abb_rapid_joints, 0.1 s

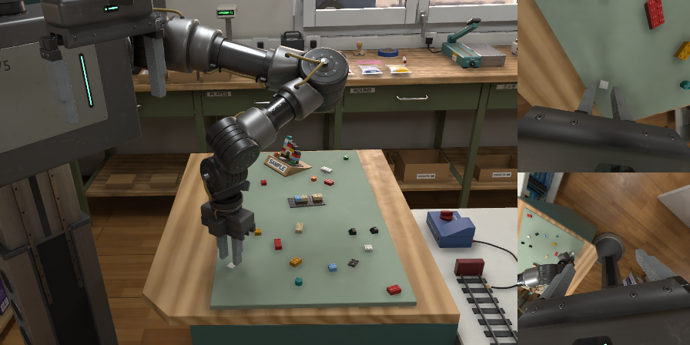R joints 153 0 -127 95 -47 60 -173, 455 -41 1362, 0 0 -100, 0 -100 0, 110. L joints 79 34 -116 134 -72 -29 105, 319 235 902, 0 0 -100, 99 13 0, 28. Torso joints 848. Base. Camera 970 -316 1545, -63 63 -46, 72 70 -3
T_ROB_R: MoveAbsJ [153.0,0.2,-126.7,94.9,-46.8,59.9,-172.6], vmax, fine, tool0;
T_ROB_R: g_MoveTo 110.0;
T_ROB_L: MoveAbsJ [79.0,33.7,-116.1,133.7,-72.2,-28.6,104.8], vmax, fine, tool0;
T_ROB_L: g_MoveTo 27.8;
Set_torso [847.9];
Set_base [0.0,0.0,0.0];

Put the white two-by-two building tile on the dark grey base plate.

T_ROB_L: MoveAbsJ [77.4,33.9,-116.1,132.0,-71.4,-29.7,103.4], vmax, fine, tool0;
